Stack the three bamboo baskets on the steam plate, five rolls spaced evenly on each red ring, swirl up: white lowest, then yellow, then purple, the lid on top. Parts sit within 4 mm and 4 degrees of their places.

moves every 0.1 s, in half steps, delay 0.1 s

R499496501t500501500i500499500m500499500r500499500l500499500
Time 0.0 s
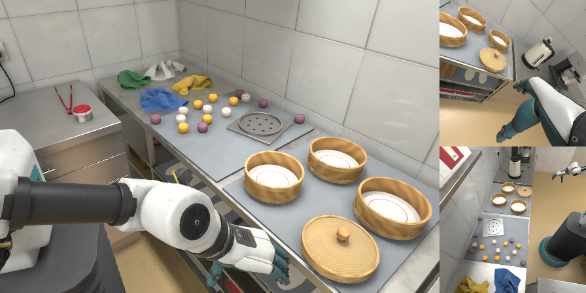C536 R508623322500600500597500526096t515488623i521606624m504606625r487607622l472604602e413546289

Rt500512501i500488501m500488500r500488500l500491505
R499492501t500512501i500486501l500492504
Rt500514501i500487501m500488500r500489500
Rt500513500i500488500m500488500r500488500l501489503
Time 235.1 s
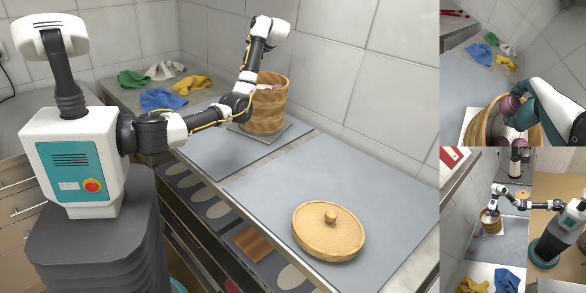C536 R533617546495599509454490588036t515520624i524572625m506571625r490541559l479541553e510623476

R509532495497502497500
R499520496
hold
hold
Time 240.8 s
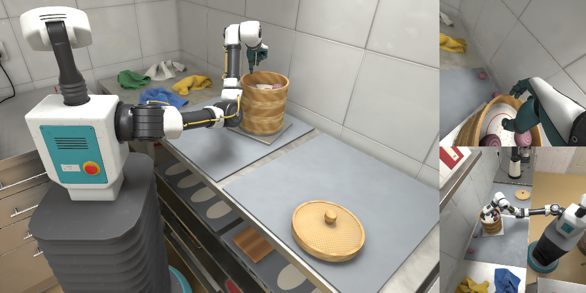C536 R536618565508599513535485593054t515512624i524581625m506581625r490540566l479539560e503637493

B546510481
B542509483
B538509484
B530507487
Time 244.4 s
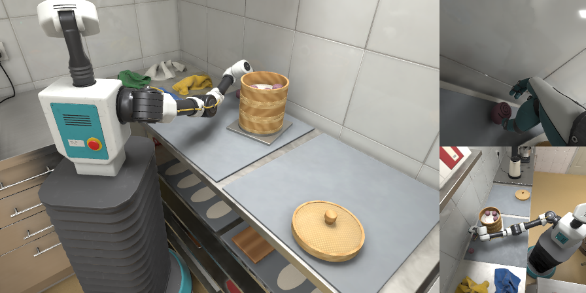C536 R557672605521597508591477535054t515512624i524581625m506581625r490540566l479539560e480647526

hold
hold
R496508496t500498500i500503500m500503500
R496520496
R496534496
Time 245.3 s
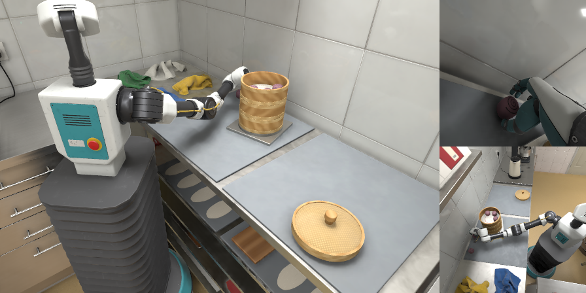C536 R557681605521597508591478535058t515511624i524584625m506584625r490540566l479539560e479649525

hold
R497496497
hold
hold
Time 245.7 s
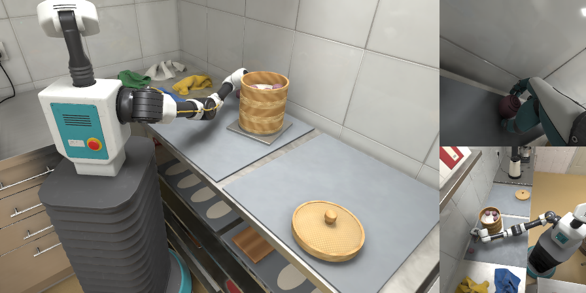C536 R557682605521597508591478535058t515511624i524584625m506584625r490540566l479539560e479650525

R497498497t500505500i500494500m500495500
hold
Rt500505500i500495500m500495500
Rt500504500i500495500m500495500
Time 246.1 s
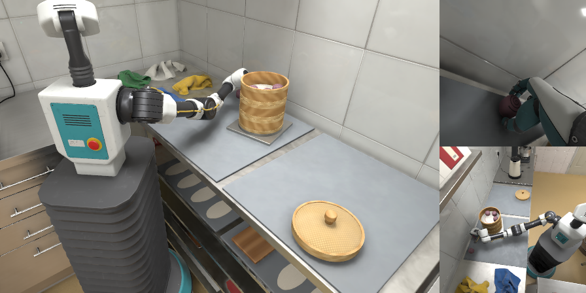C536 R557682605521597508591478535050t515514624i524579625m506580625r490540566l479539560e479650525

Rt500504500i500495500m500495500
Rt500499500m500495500
Rt501502500i499500500m501500500
Rt501507499i499499500m500499499r500500498l500500498
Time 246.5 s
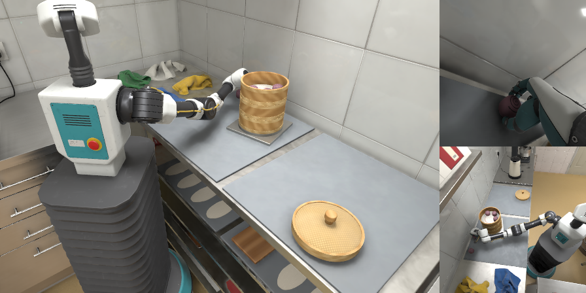C536 R557682605521597508591478535045t515515625i524575625m506575625r490540566l479539560e479650525

Rr500500497
Rt500507499i500497500m500497500l501500497
R497484497i500496500r500500497
R496466496m500496500r500500497l501500498
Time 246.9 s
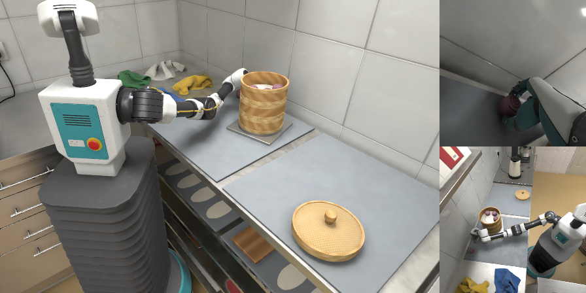C536 R557682605521597508591478535043t515518624i524576626m506576625r490540563l479539557e479650525

R497436497l500500498
R496410496500504500500
R496388496501510499500r500501498l500501498
R494376494501518499500t500507499i500496499m500497499
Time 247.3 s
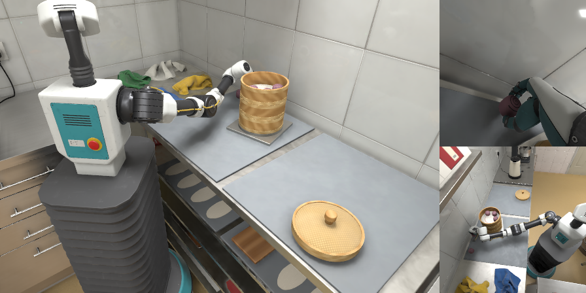C536 R557667605521597508592477532042t515518624i524575626m506575625r490540560l479540555e480645527

R494372494501524499500
R495372491501526499500
R495380486501524499500r500501499
R495388477501524499500
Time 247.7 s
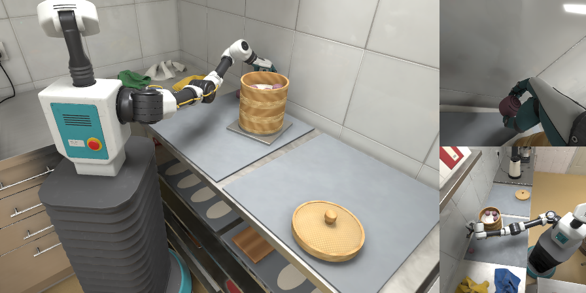C536 R556644603523597505596476517040t515518624i524574625m506574625r490541559l479540554e478629534

R494398467503522500500
R493410457500522500500
R492420445500522500500
R493428435499522501500
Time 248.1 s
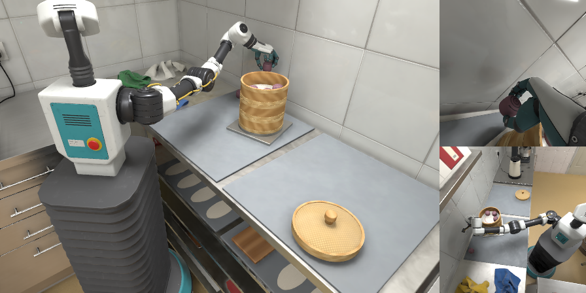C536 R556626596524597503597476502040t515519624i524573625m506574625r490541559l479540554e478620535

R492442422499522501500
R492450413499524501500
R491462401497526500500
R492472395496526501500
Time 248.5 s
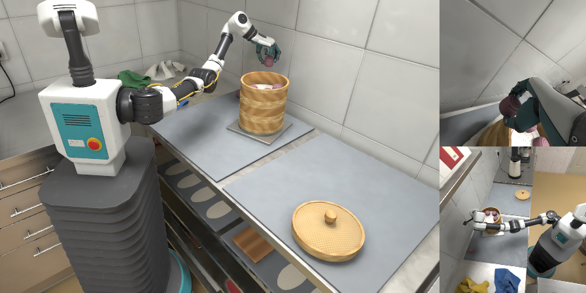C536 R555616580523597499596477487039t515519624i524573625m506574625r490541559l479540554e481623533

R493492408496522501500
R492510430499516501500
R494526459499510501500m500497500
R496530479
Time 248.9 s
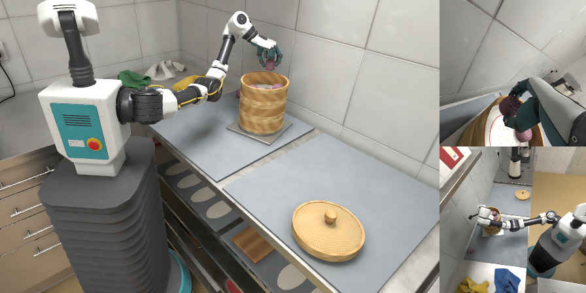C536 R553618566522597495594477476039t515520624i524573625m506574625r490541559l479540554e485632528

R497520491
hold
hold
hold
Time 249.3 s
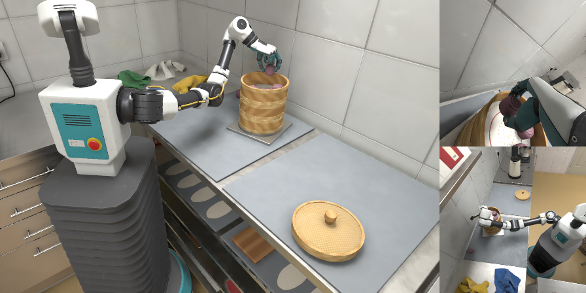C536 R553621565522597494594477475038t515520624i524573625m506573625r490541559l479540554e486634527

R497508497
R497522497
R497544497
R497556497
R497558497
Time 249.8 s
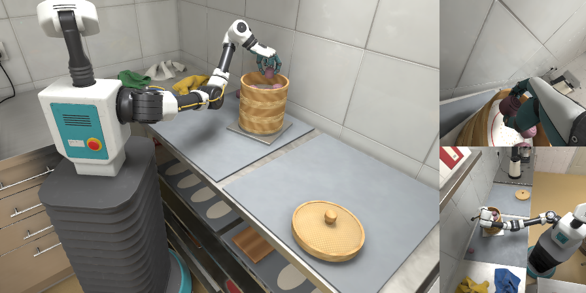C536 R553627565522597494594478475038t515520624i524573625m506573625r490541559l479540554e487640524

R497548497
R497532497i500497500m499497499
R497518497
R497508497
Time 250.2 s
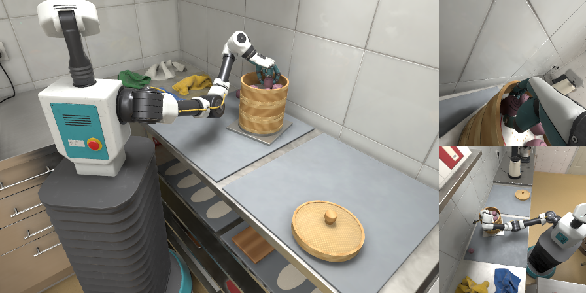C536 R554637565522597494594477475038t515520624i524573625m506573625r490541559l479540554e487646521

hold
hold
hold
R496498498i500498500
Rt500502500i500499500m500499500
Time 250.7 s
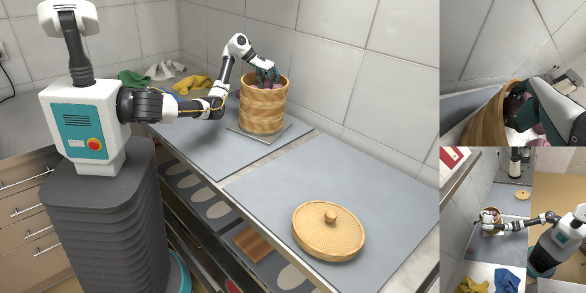C536 R554638565522597494594478475038t515520624i524572625m505573625r490541559l479540554e488647521

Rt500499500i500501500m500501500
R497498497t500497500i500503500m500504500
Rt500495500i500506500m500506500
R497496497t500493500i500507500m500507500r500500502l500500502
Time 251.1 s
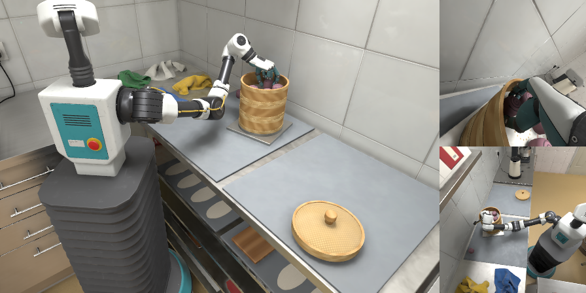C536 R553638565522597494594477475042t515518624i524574625m505575625r490541559l479540554e487647521

R497490497t500496500r500500504l500500503
R497486497m501502500l500500503
R497476497m501501500r500500503
R497466500l500500502
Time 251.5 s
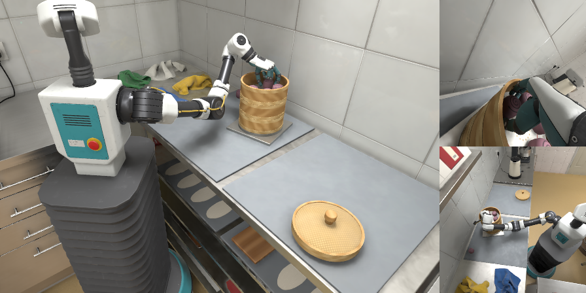C536 R553637565522597494594478475053t514513624i524580625m506581625r490541562l478540557e487646521

R496454501500494500500r500500502
R496448504500486503500r500500502
R497446506498474504500l500499501
R496452507500468506500r500499501
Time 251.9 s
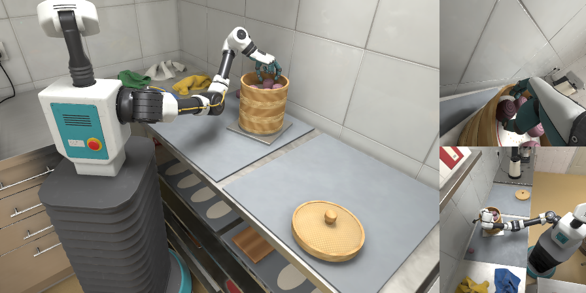C536 R553630566521598495595478479053t514513624i524580625m506581625r490541564l478540558e487642523

R497456508500464506500r500499501l501499501
R495456510500462506500
R497460508500468506500
R496466507501476504500
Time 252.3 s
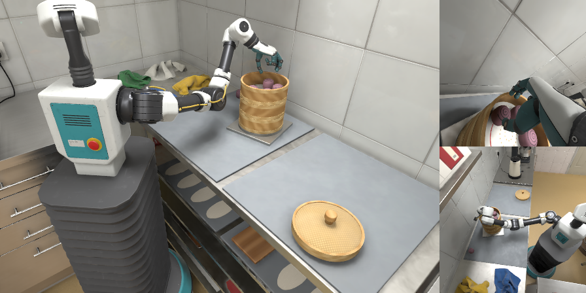C536 R553621568518598499598483505053t514513624i524580625m506581625r490540566l479539559e489636524

R496478504
R496488501500496500500
hold
hold
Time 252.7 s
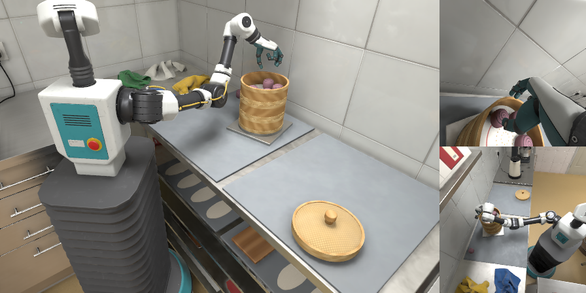C536 R553618569516599500598484512053t514513624i524580625m506581625r490540566l479539559e490634525

hold
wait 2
R497498497
hold
hold
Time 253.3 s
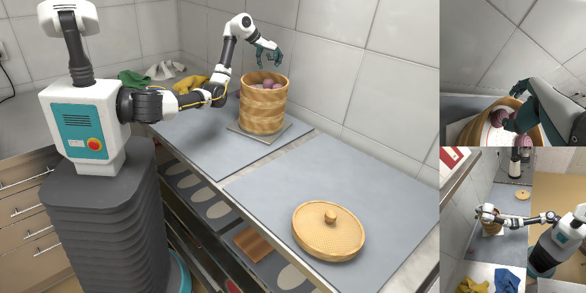C536 R553618569516599500598484512053t514513624i524580625m506581625r490540566l479539559e490634524

R496496498
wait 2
B500500505
B500500518
B499501536
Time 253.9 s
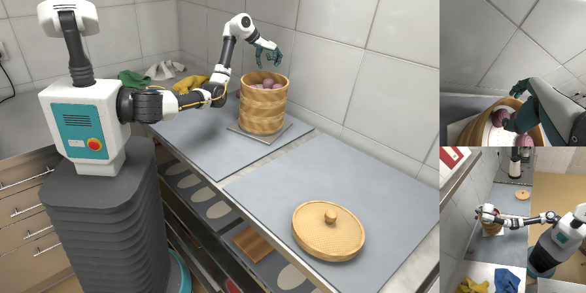C536 R551618572516599501598484514053t514513624i524580625m506581625r490540566l479539559e488634526

B498501553
B498502562
B499502564
B499501559
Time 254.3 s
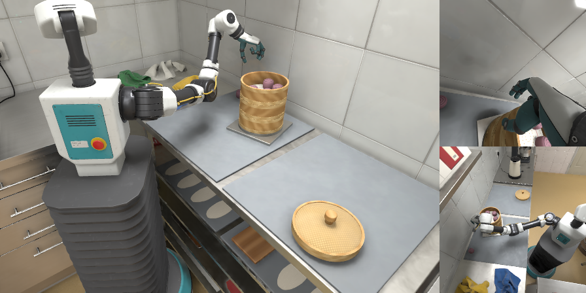C536 R529618596516599503594484530053t514513624i524580625m506581625r490540566l479539559e476634540

B499501548
B499501529
hold
hold
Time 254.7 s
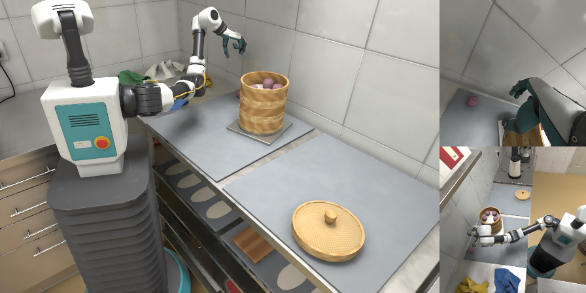C536 R515618608516599504591484539053t514513624i524580625m506581625r490540566l479539559e468634548

hold
hold
hold
hold
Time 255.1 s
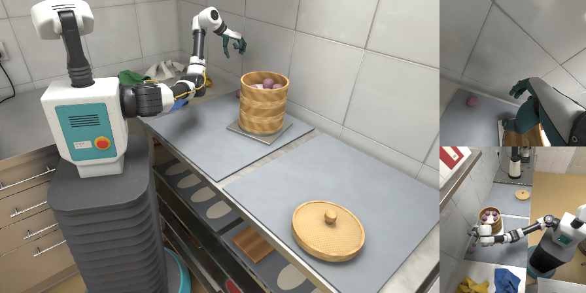C536 R516618608515599505591484539053t514513624i524580625m506581625r490540566l479539559e468634548

hold
hold
R501508501
R505524511500498500500
R511548523499492501500
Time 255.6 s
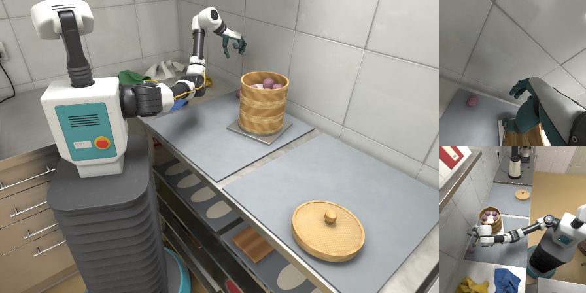C536 R516619608515599505591484539053t514513624i524580625m506581625r490540566l479539559e468635547

R515566533500486503500
R519584540500480503500
R523592544500478503500
R523596547498476504500
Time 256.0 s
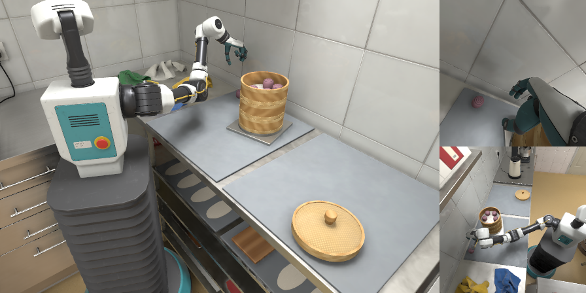C536 R520633616513599505587486548053t514513624i524580625m506581625r490540566l479539559e472641543

R524598549498476504500
R523598547498476504500
R521598546501476504500
R519594543501478504500
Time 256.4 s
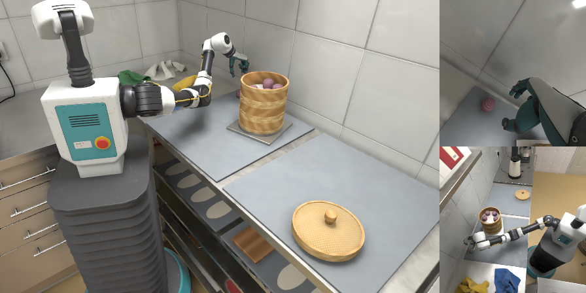C536 R525653626509599505578490561053t514513624i524580625m506581625r490540566l479539559e473644541

R517588536500480503500
R511570526501486501500
R505550514
R501524504501498499500
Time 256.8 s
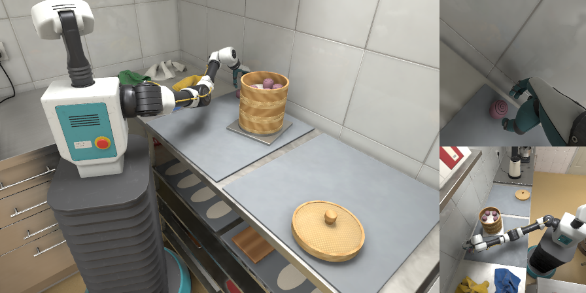C536 R528670633506600506571492570053t514513624i524580625m506581625r490540566l479539559e472644542

R500508500
hold
hold
hold
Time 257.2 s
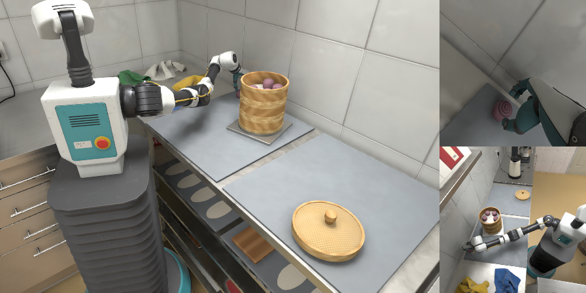C536 R528673633506600506571491570053t514513624i524580625m506581625r490540566l479539559e472643542

R496508496500498500500t501497500i500503500m500503500
R494522494
R496534493
R497536494
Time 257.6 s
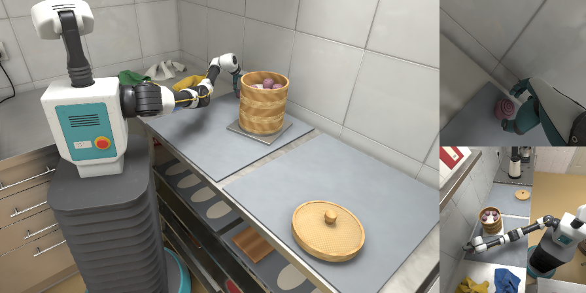C536 R528676633506600506570491571058t515510624i524583625m507584625r490540566l479539559e472644542

R499530496
R497520497
R497508497
hold
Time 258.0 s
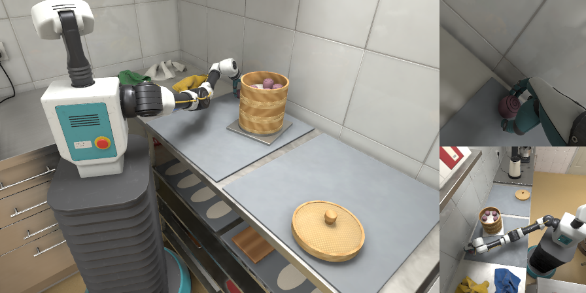C536 R528682633506600506570491571058t515510624i524583625m507584625r490540566l479539559e472647541

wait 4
R497494494
hold
hold
hold
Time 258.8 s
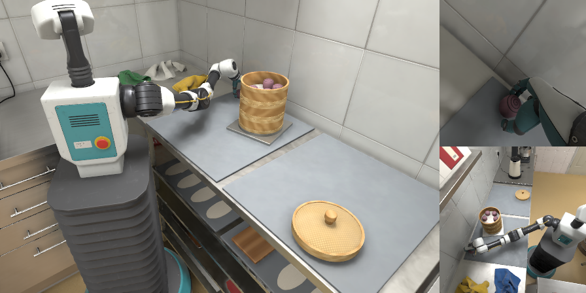C536 R528682633506600506570491571058t515510624i524583625m507584625r490540566l479539559e472647541

R497496497t500506500i500495500m500495500
R497498497
Rt500506500i500495500m500495500
Rt500504500i500495500m500495500
Rt500504500i500495500m500495500
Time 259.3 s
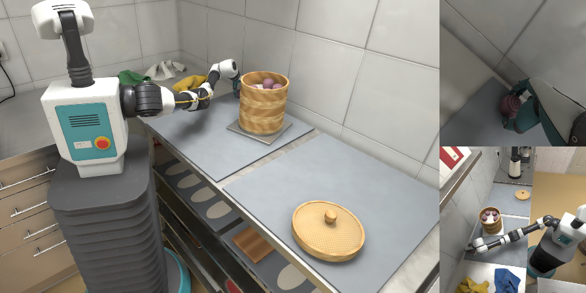C536 R528682633506600506570491571047t515516624i524578625m506579625r490540566l479539559e472647541

Ri500495500m500495500
Rt500499500i499500500m500495500
Rt500503500i499498500m500499500
Rt500507499i499497499m500499499r500500497l500500498
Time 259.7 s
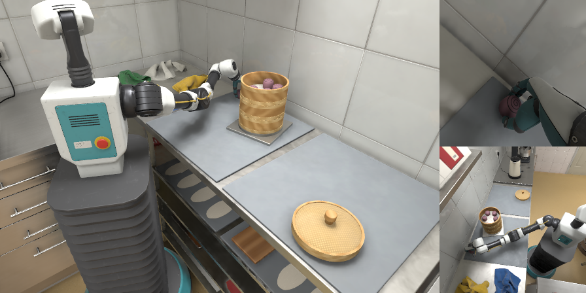C536 R528682633506600506570491571044t515516624i524575626m506574626r490540566l479539559e472647541

R497494494
R497484494t500507499i500496499m500497499r500500497l501500497
R496470496i500496500r500500497
R483460497r500500497l500500498
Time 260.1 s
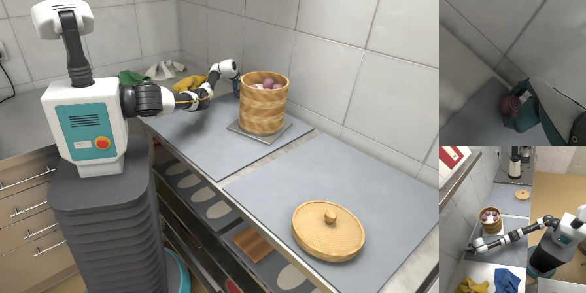C536 R528681633506600506570491571041t515518624i524574625m507574625r490540563l479539557e472647541

R466458496l500500498
R439452494500496500500
R417442493500490500500r500501498l500501498
R398434494500482500500
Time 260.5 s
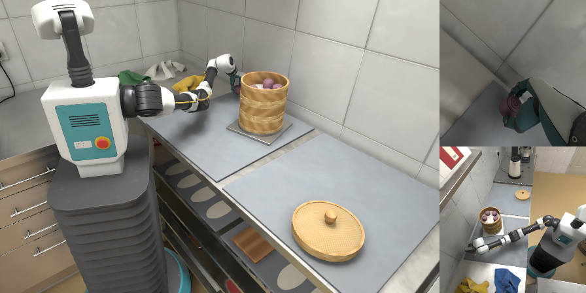C536 R520673633506600506569491572040t515518624i524573625m507574625r490540560l479539555e470651540

R393432494500476500500
R390432494499474501500
R390432494499474501500
R388432496499474501500
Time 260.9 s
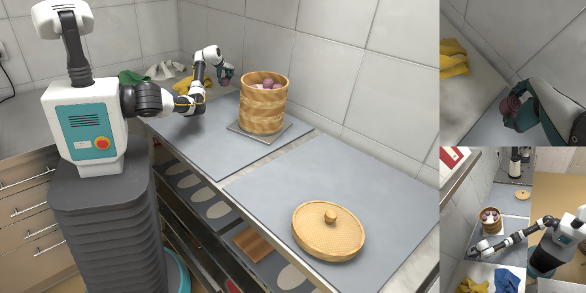C536 R500661632505600507558491581039t515519624i524573625m507574625r491541559l479540553e465654541

R391432496500472500500
R391432496500472500500t501506500i500497500m500497500r499501500l500501500
R390430494501472501500
R390432494499474501500i500496500
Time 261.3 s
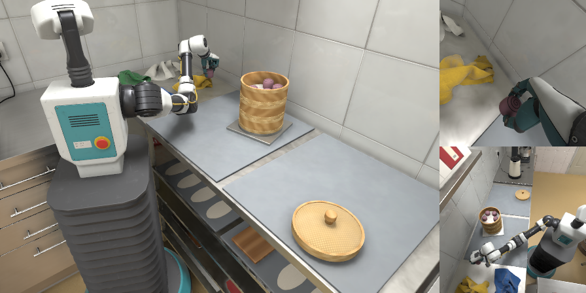C536 R479649632504600508542491590038t515520624i524573626m507573625r490541559l478541553e454652545

R390432494500474500500
R390432497500474500500
R391434496500474500500
R393434494499474501500
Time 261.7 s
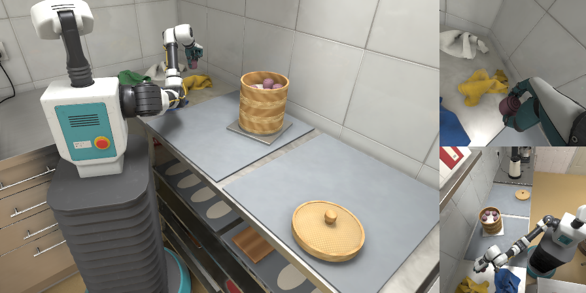C536 R457636632503600509525491596037t516520624i524572626m507573625r490542559l478541553e441646550

R390434494499474501500
R390432494500474500500t501507499i499495499m500496499
R391434496501474501500
R397436496501478501500
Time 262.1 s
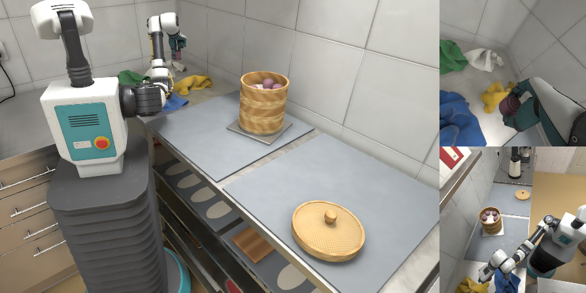C536 R437624632501600509508491599036t516520624i524571626m507572625r490542559l478541553e427637553

R408444496500482500500
R431456494500490500500
R453470494
R477482497
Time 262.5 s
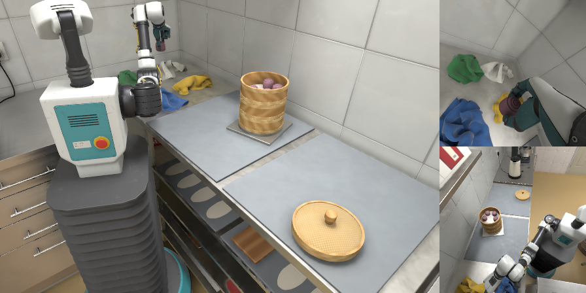C536 R421615631500600509498491600036t516520624i523571626m507571625r490542559l478541553e419630554

hold
R497496497
hold
hold
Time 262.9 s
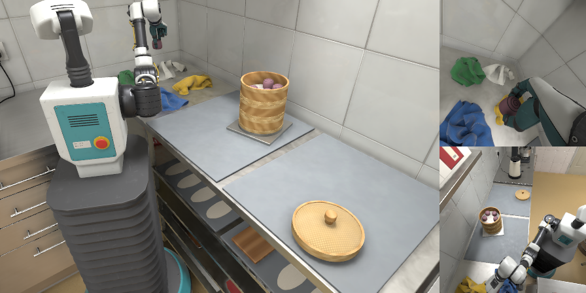C536 R419614631499600509498491600035t516520624i523571626m507571625r490542559l478541553e417628553

R497496497
hold
B500500495
B499501486
B499501475
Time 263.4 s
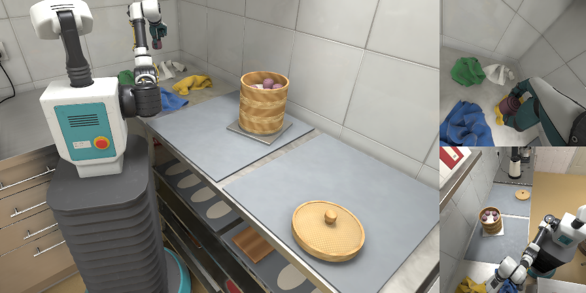C536 R419614631499600509498491600035t516521624i523571626m507571625r490542559l478541553e417628553

B499501465
B498502456
B497503447
B497503439
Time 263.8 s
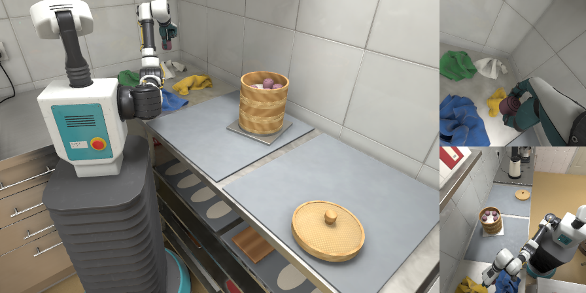C536 R434614627500600509508491599035t516521624i523571626m507571625r490542559l478541553e426628550

Rt499507499i500497499m499498500 B498503431
B497503426
B497503420
B497503418
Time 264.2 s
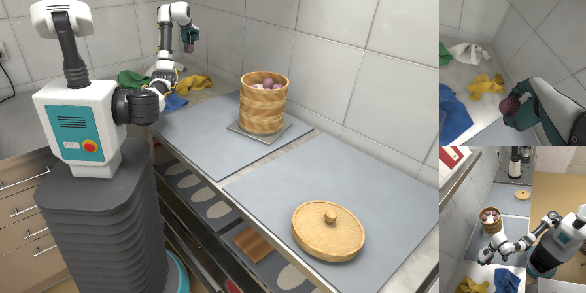C536 R468614613502600508529491595035t515521624i523571625m506571625r490542559l478541553e445628537

B497504415
B496504415
B496504415
B497504418
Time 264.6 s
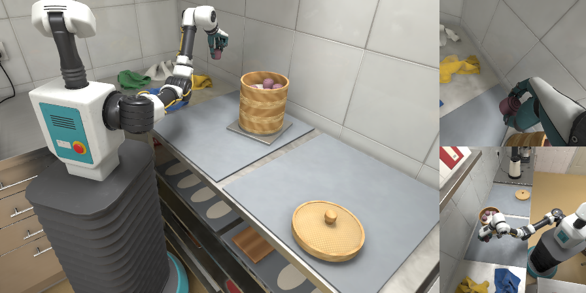C536 R501614588504600508551491585035t515521624i523571625m506571625r490542559l478541553e460628520

B497504421
B497503425
B497502432
Rt502506499 B498502438
